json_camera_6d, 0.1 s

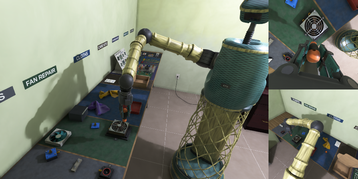R -62 155 1010, -7 87 48, 95 -9 29, 31. Base. Camera 858, 6 -87 -48
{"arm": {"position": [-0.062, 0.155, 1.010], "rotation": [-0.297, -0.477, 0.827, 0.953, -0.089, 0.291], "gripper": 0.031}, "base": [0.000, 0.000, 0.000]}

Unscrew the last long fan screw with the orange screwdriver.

{"arm": {"position": [-0.062, 0.157, 1.012], "rotation": [-0.691, -0.384, 0.612, 0.720, -0.291, 0.630], "gripper": 0.000}, "base": [0.000, 0.000, 0.000]}
